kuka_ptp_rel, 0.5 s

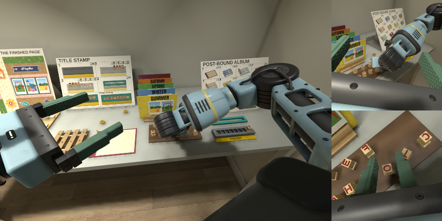R joints 120 39 -116 112 -132 95 130, 541 -288 873, 45 -54 -72, -77 -64 0, 29. L joints 66 15 -25 138 -122 67 2, 419 -11 1161, 38 -92 -7, -92 -37 -9, 110. Torso joints 409. Base. Camera 188 -39 1325, 68 -35 -64, -46 -89 0

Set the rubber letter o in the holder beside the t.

R: PTP_REL {A1 -0.34, A2 -0.80, A3 0.26, A4 -0.29, A5 -0.21, A6 -0.54, A7 -0.71}
